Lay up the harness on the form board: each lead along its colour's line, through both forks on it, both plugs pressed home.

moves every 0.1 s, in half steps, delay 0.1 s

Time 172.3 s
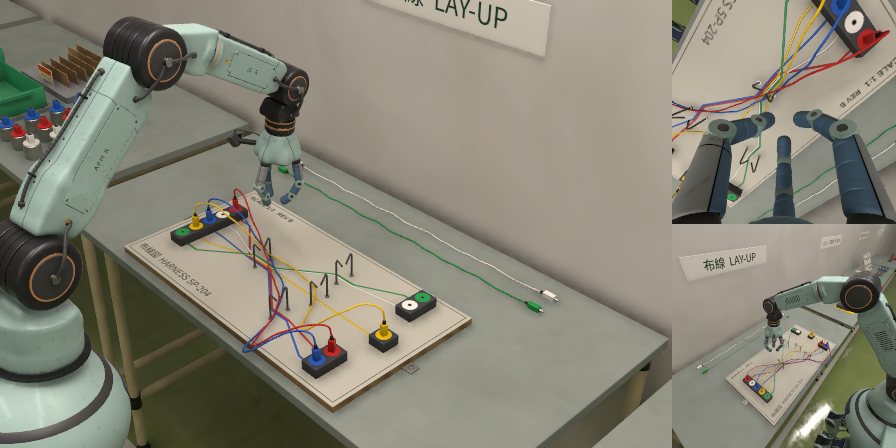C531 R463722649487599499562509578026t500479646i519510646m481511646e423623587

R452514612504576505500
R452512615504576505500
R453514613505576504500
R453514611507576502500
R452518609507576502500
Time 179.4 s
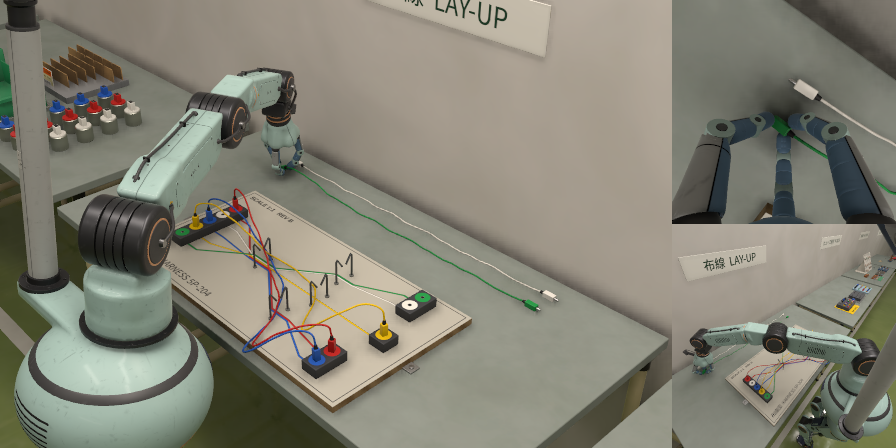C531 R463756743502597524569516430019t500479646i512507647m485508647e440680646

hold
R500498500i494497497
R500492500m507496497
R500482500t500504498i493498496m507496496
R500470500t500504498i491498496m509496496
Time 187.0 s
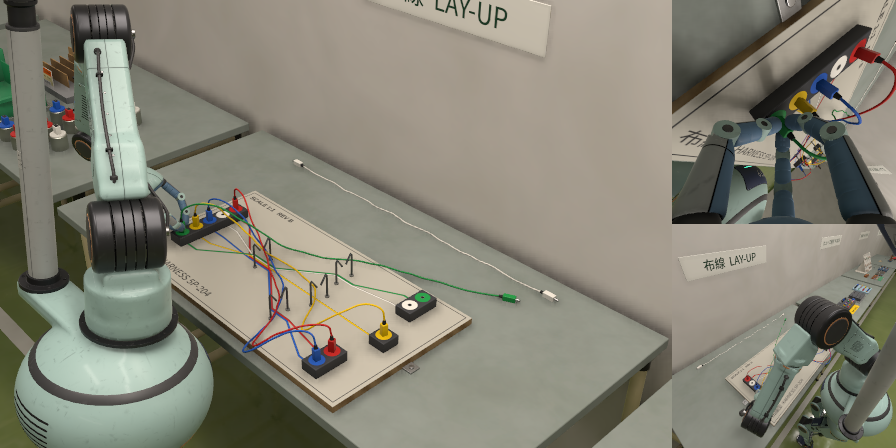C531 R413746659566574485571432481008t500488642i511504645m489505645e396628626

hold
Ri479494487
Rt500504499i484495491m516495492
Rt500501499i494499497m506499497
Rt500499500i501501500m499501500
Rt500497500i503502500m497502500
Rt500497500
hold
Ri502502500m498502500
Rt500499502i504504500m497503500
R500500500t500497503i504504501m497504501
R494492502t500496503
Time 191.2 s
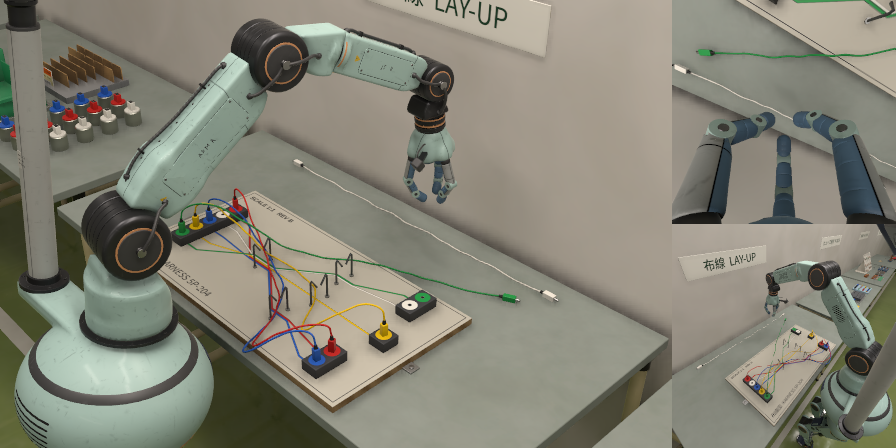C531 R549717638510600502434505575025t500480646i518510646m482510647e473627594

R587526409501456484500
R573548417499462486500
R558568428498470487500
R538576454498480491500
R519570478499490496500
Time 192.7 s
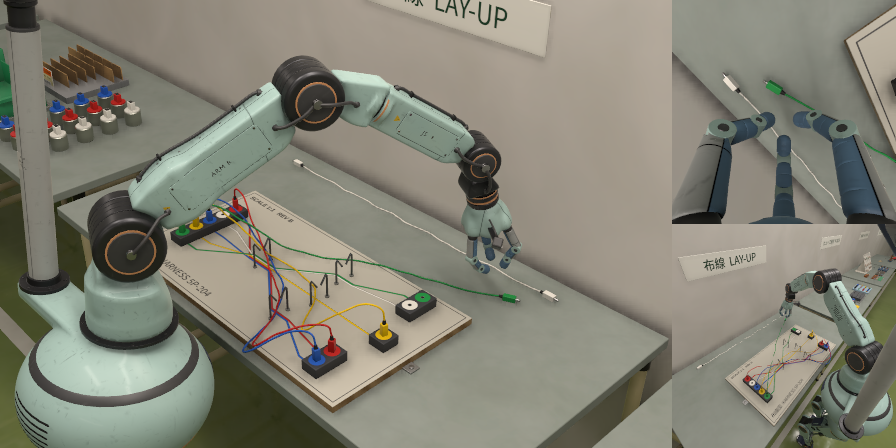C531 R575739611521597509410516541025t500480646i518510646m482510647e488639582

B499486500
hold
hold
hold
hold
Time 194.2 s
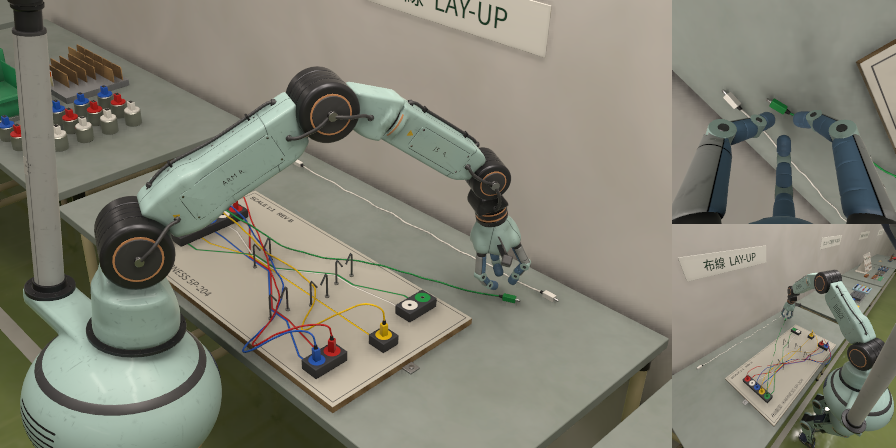C531 R578746607521597510410515541025t500480646i518510646m482510647e494642578

R500504500
hold
hold
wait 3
R504506502
R505516504
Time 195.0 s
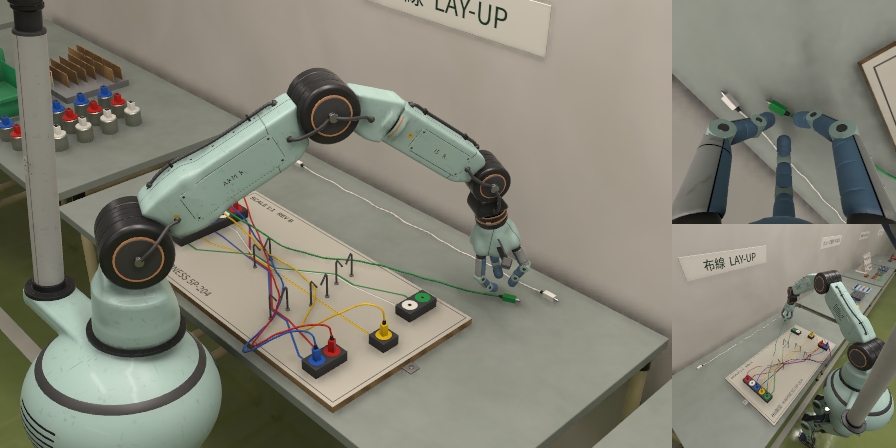C531 R578747607521597510410515541025t500480646i518510646m482510647e494642579

R509528506
R514534505
R511532504
R507522502
R504514499
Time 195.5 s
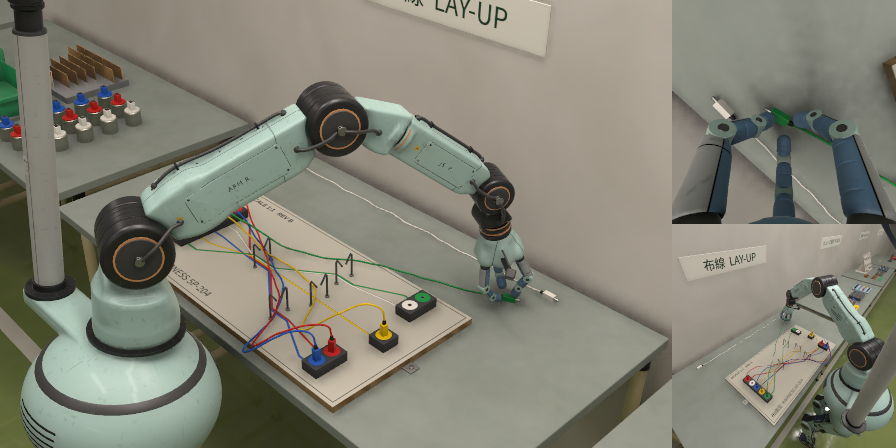C531 R581755609521597510410515541025t500480646i518510646m482510647e497649580

R506508495
R509506496t500499501
R508506497t500498501
R503504498
Rt500497501
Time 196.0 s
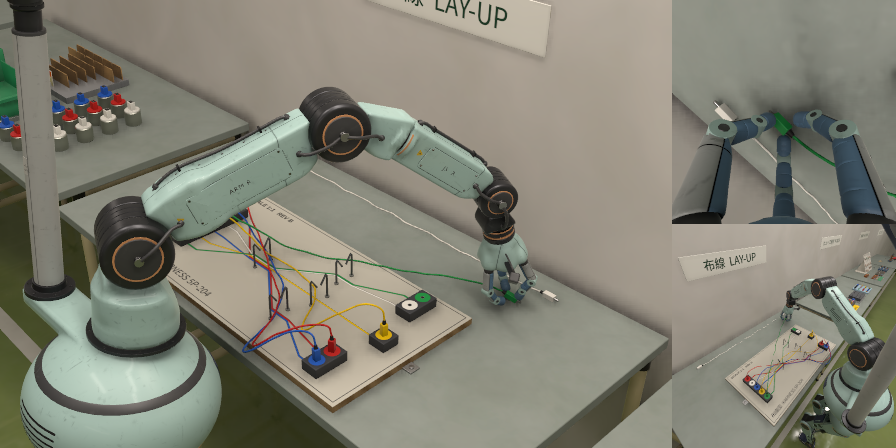C531 R583756608521597510410516541025t500481646i518510646m482510647e498651579

hold
Rt500497502
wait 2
Rt500499500i496498500m504498500
hold
Rt500500499i496498500m504498500
Rt500500501i496498500m505497500
R500502500t500499500i496498500
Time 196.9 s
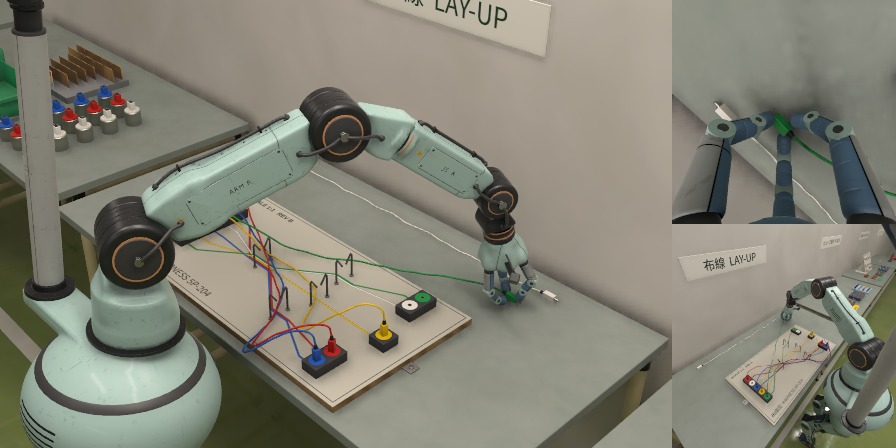C531 R583756608521597510410516541021t500479646i515509647m485509647e498651579

Ri496497500m505497500
Rt500502499i497498498m503498498
Rt500506499i493496496m507496496
Rt500506498m507496495
R500496500
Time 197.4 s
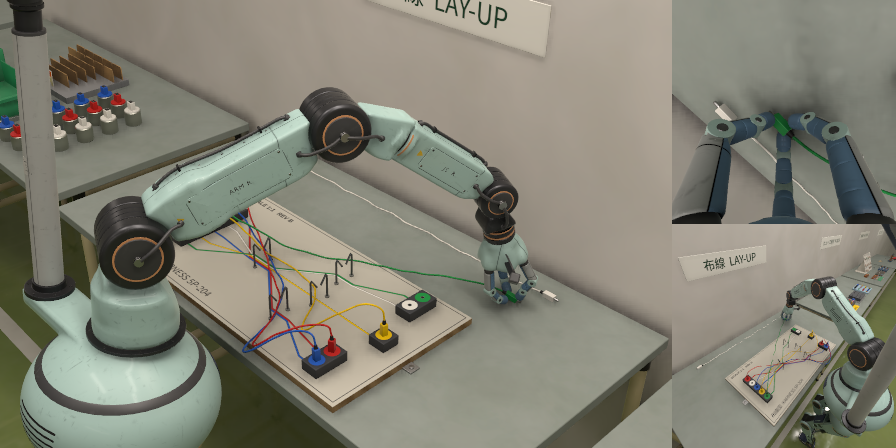C531 R583756608521597510410516541016t500480646i513507647m488507647e498651579

R500488500m506497497
R500476500i493497496m506498497
R500468500500498500500i491497495m508498496
R500472500t500502500i490496495m509498496
R500482500i490497495m510498496
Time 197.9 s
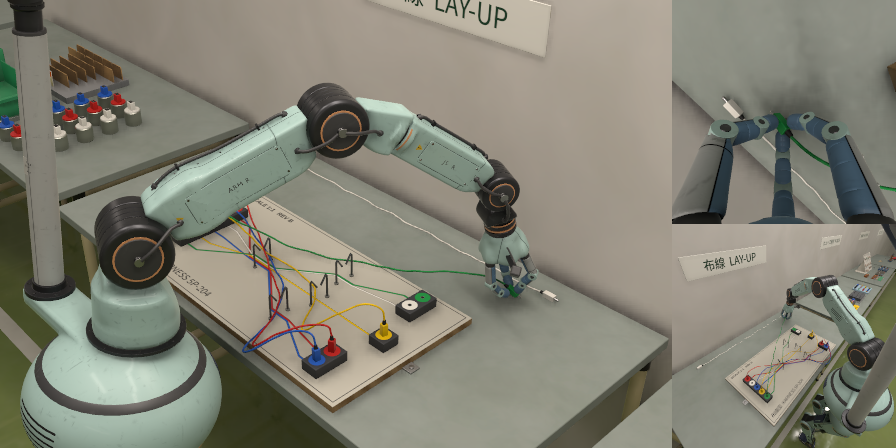C531 R583751608521597510410516541012t500484644i512506646m488505646e497649579

Rm510499496
R500498500
hold
Ri489498495
hold
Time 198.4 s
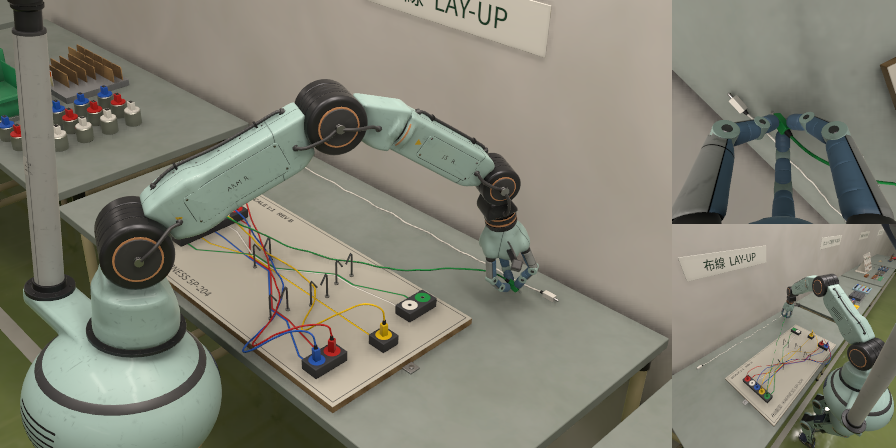C531 R583749608521597510410515541011t500485645i512505646m489505646e497647579

hold
Rm511499496
hold
R498496501t500502499i486496493m514498493
R497488502501502502500t500504498i485496492m516497492
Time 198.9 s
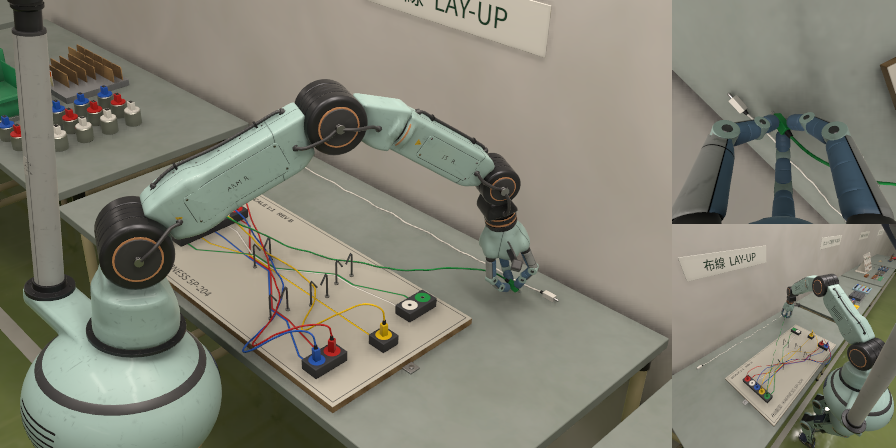C531 R583749608521597510410515541011t500485645i512506646m488505646e497647579

R494474502502504503500i484496491m516497491
R488454504505504506500
R482432506504506509500t500501499i483496491m516497491
R478412507507508512500t500501500
R473398508508508514500i481495490m518497491
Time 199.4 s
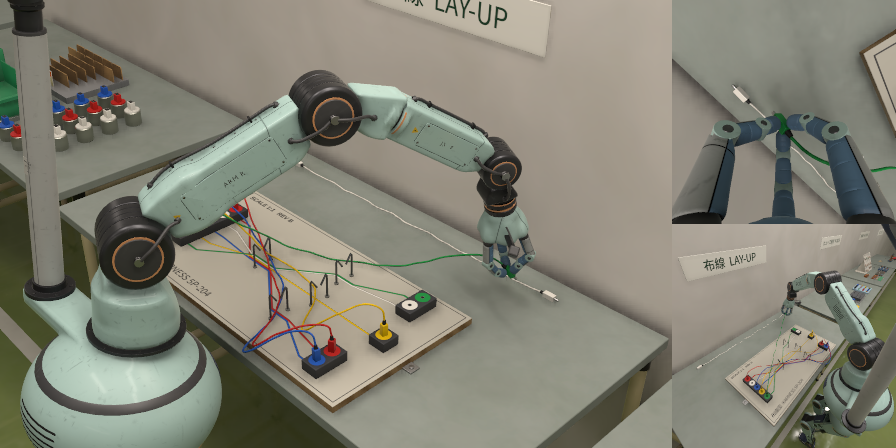C531 R581741609518598512411511543009t500487643i512506645m489505645e494642578

R472394506509508516500t500503499i479494488m520496489
R472394503511510517500t500505497i478493486m522495487
R468396494512512519500i477493486
R464398482514514522500i478494487m523495487
R459404466515514526500t500502500m522496488
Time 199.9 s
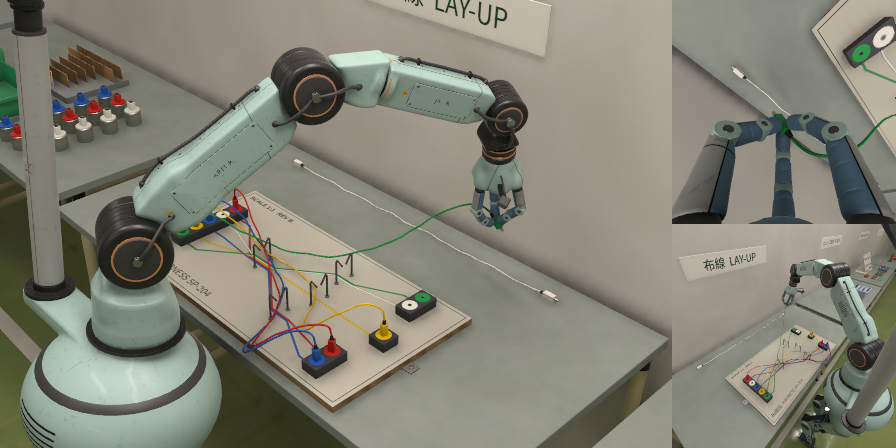C531 R572710610505598519415494552008t500489642i511505645m489505645e487631574

R457414447516516531500t500501500i478495487
R454430432515518534500
R452444421517520535500t500501500m522497487
R452458411518520537500
R457472410517518535500m523497487
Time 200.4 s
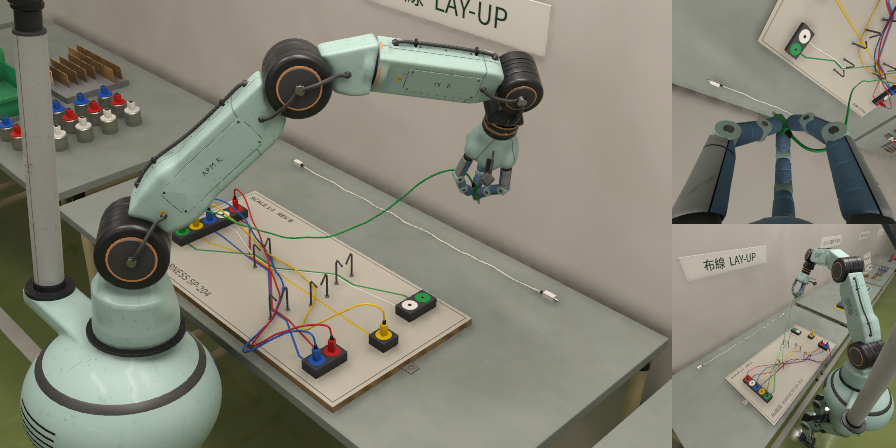C531 R559688595483592534431464563008t500489643i511506645m489505645e484624563

R464480419514514532500
R470486435512512526500
R480492457508508517500t500501500i477495487
R489496476504504509500t500497501i480497489m519499490
R494500489t500496502i483498491m516499492
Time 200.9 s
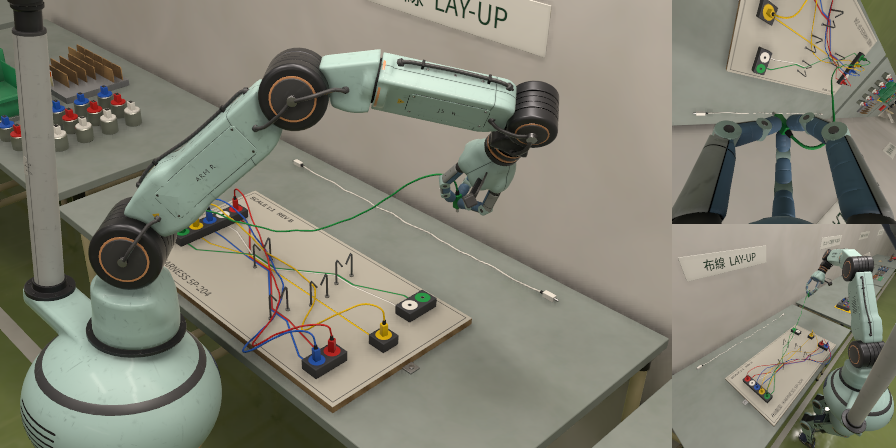C531 R550682577467582547450442565008t500488643i511506645m489505645e485624552

R499500496500500503500t500497501
R499500498t500505497i488493493m513494493
Rt500503498i491495495m509496495
R500500500t500502499i492496496m509497496
Rt500501500i489496495m511498495
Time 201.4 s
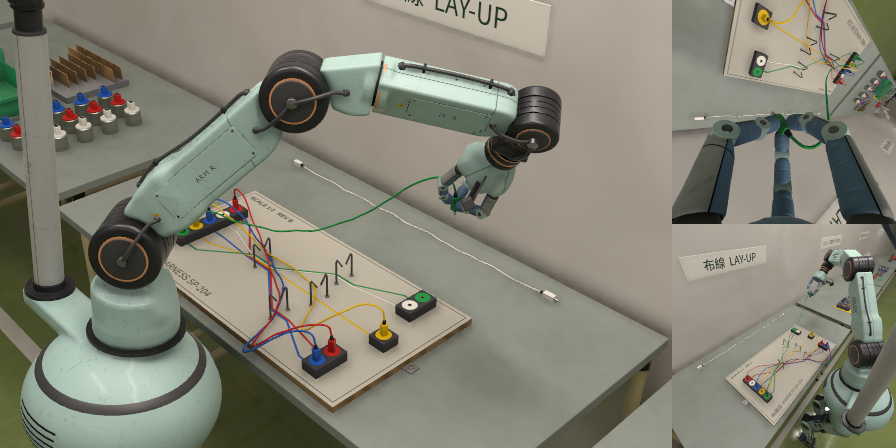C531 R549682575464580548453440565009t500487643i512505645m489503645e485624551

Rt500503499i486495493m514497493
hold
Ri486495492m514498493
R498500504
R497502512
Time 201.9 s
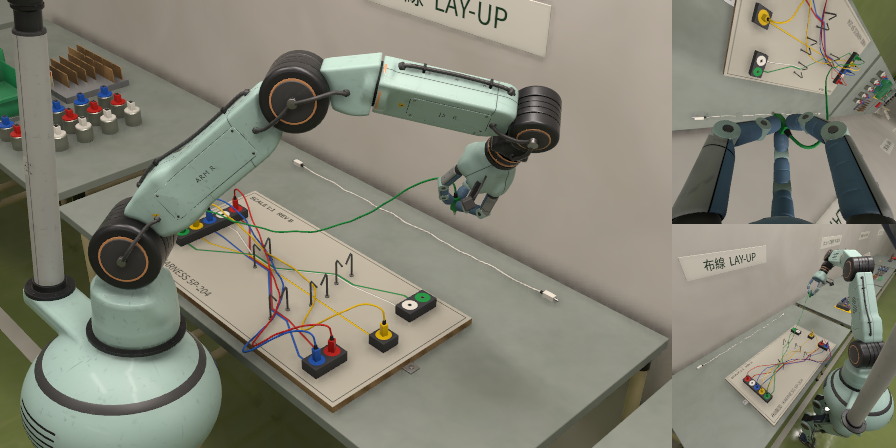C531 R549682575464580548453440565009t500487643i512504645m489502645e485624551

R489504521500498500500m515499493
R469506529i485496492
R451508532
R445508534t500503499i484495491m516498492
R445510534m516499492
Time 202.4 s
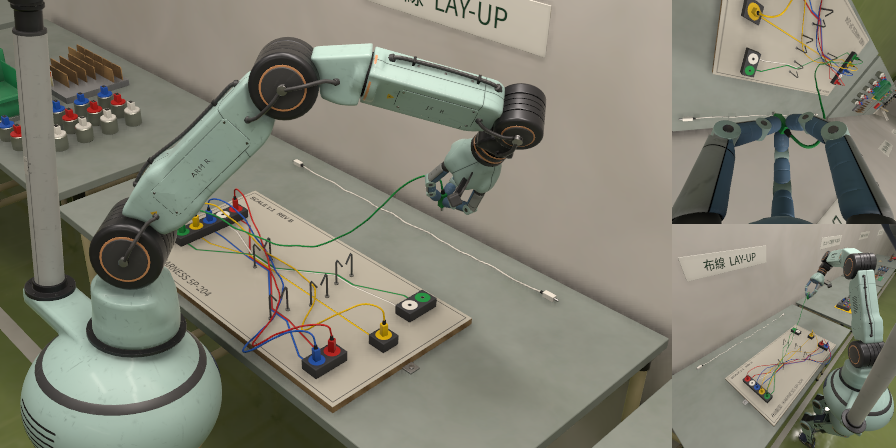C531 R542684581464580548452440564008t500487643i511505645m489503645e480619554

R449510536t500504498i482494489m518498490
R471510542500496500500t500505498i480493488m520497489
R514508555500488500500t500503498i481494489m519498490
R548508559500484500500t500499500i484496491m516500492
R560508555500484500500t500499500i483496490m517499492
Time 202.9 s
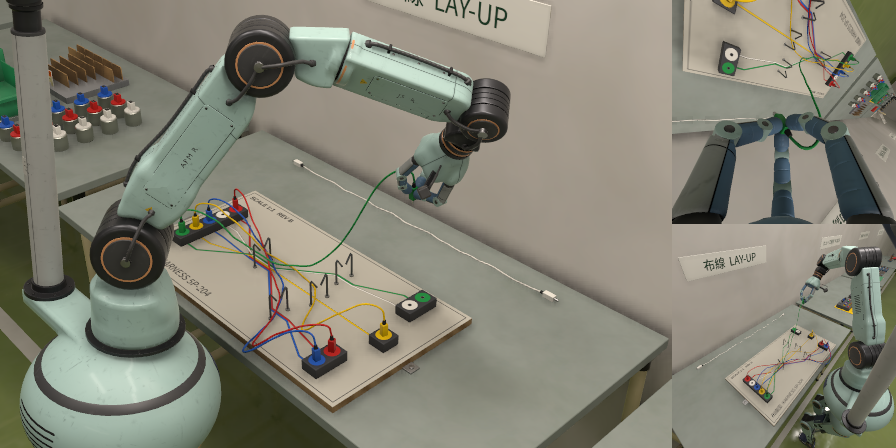C531 R533686592462580547449440562007t500489643i511505645m489503645e474615559

R550504540500488500500t500502499i481495489m519498490
R532502526500492500500t500505498i479494488m521497489
R518500514i479494487m522497488
R508500507t500499501i483496491m517499492
R504500502503500500500t500497502i485496492m516500493
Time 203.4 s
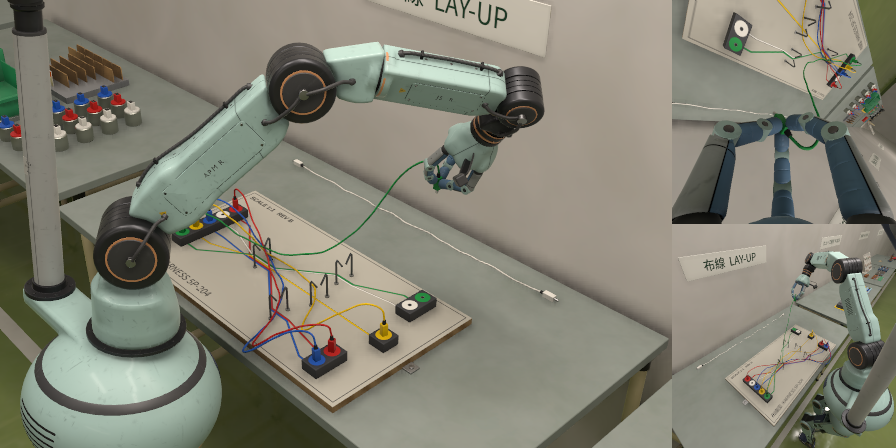C531 R544687602457580542444440557007t500489642i511505645m489503645e486627564

Ri483496491m517500492
hold
Rt500501499i484496491
Rt500504497i488494493m513495492
Rm513495493
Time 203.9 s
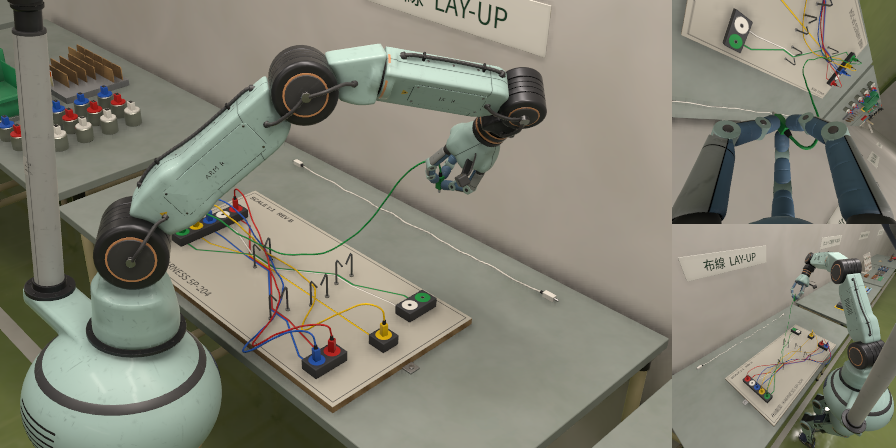C531 R545687602457580543444440556009t500486644i511505645m489504645e487627564

hold
Rt500502500i487495493m514498494
Rm514499494
Rm514500494
hold
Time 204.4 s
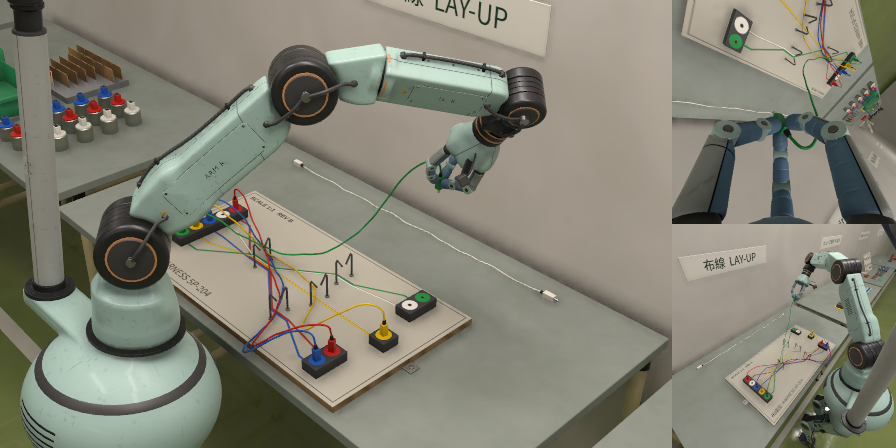C531 R545687602457580543444440556008t500488643i511504645m488501645e487627564

Ri486495493
hold
Rm514500493
hold
Ri485496492
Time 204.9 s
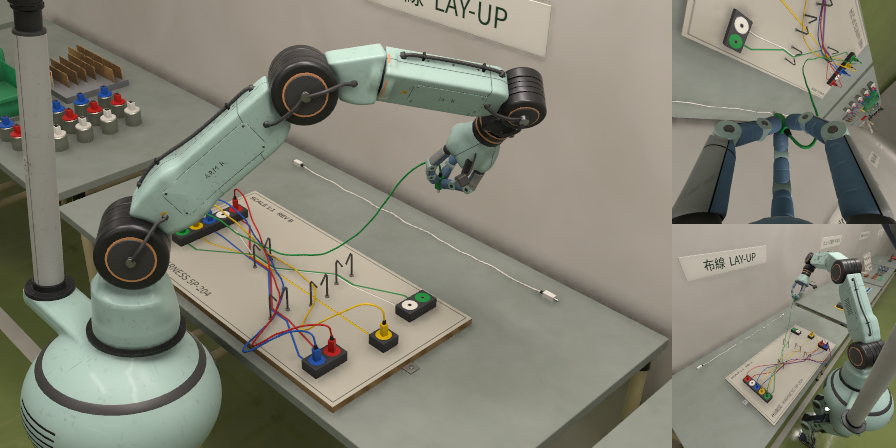C531 R545687602457580543444440556008t500488643i512504645m489502645e487627564

hold
Rm515500493
Rt500501499
R497502492500502500500
R492506483500506500500
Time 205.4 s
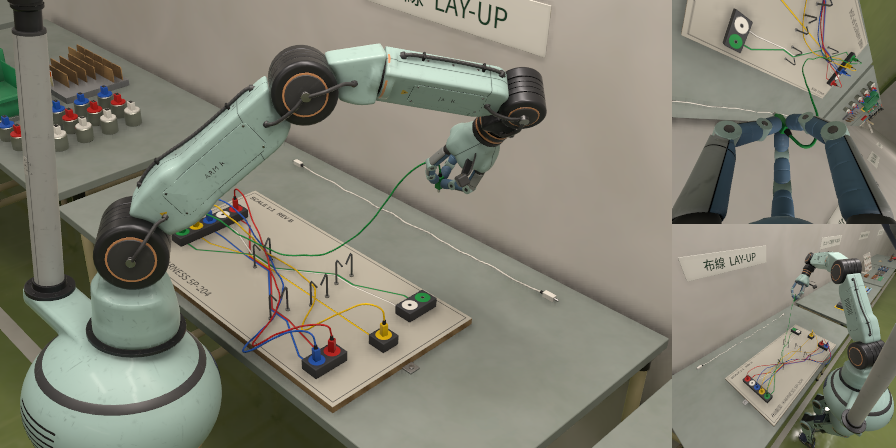C531 R545687602457580543444440556008t500488643i512504645m489503645e487627564

R497524480500506500500
R505548484500504500500
R512564489
R511568492i484496491
R510570493499502498500m515500493
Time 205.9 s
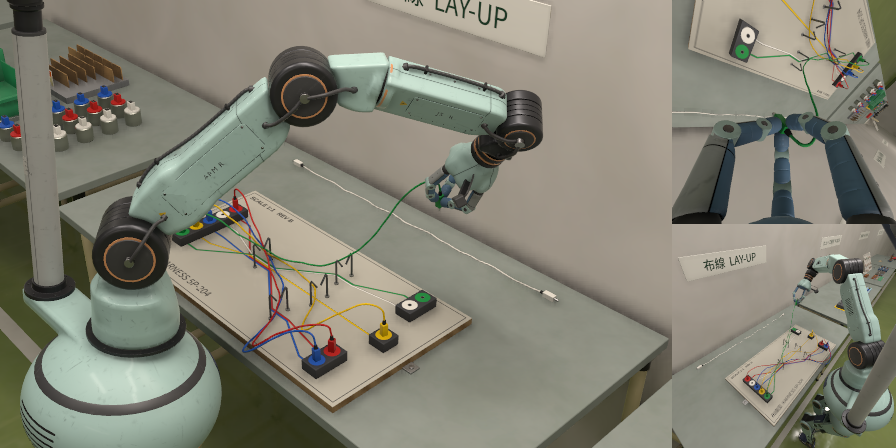C531 R545695598459580545446439558008t500488643i512504645m489503645e487628562

R505572494499506498500
R493576498500514500500i484495491m516500493
R477582500500522500500t500502499i482495489m518499491
R470586500499528498500t500504498i480494488m520497489
R467580500497528500500t500505498i479493487m522496488
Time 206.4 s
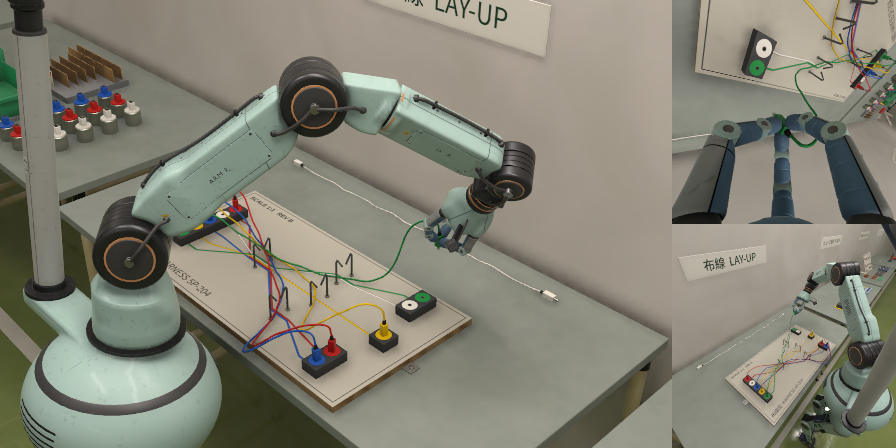C531 R545718597464579549452439564008t500488643i511504645m488503645e490630561

R473578501498522501500
R484570499500512500500t500503499i479494487m522497487
R494554499499506498500t500500501i481495489m519499490
R500530500t500501500m520498490
R498516501m520498489
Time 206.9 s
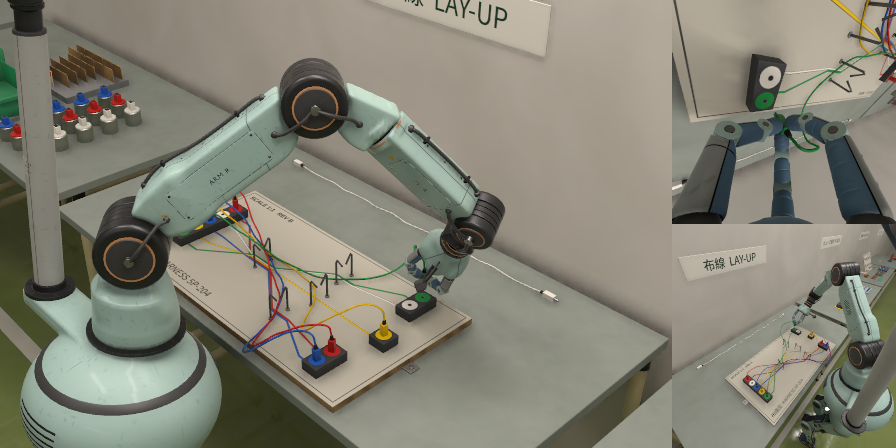C531 R540737597472580553464440571007t500489643i511504645m488503645e491632561

R500508500t500499500i484496491m517499491
R500504500
R500502500t500498500
Rm517499492
Rt500503498i488495494m514496493
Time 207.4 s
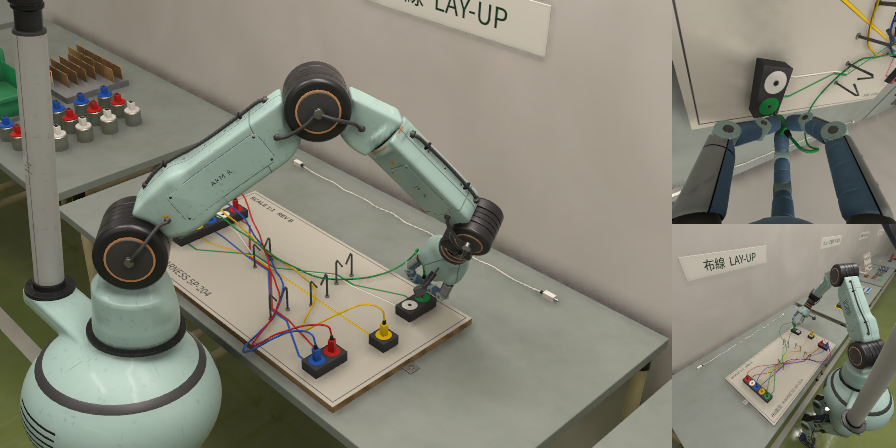C531 R539740597472580553463440571008t500487643i511504645m488503645e492633561

Rt500501500i492497497m510498496
Ri493498497m509499496
Rt500501500i489497494m512498494
Rt500502499i487496493m513498494
Rt500503498m514497493
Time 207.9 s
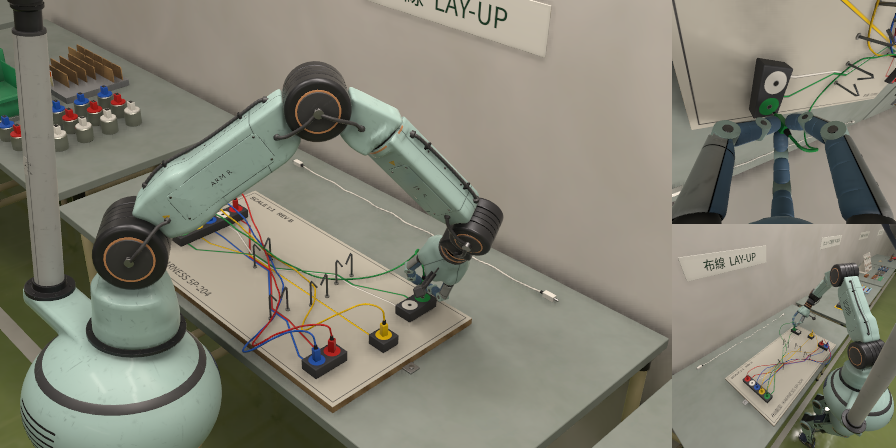C531 R539740597472580553463440571009t500487643i511504645m488502645e492633561

hold
hold
Rt500502500
Rt500501500i488495493
hold
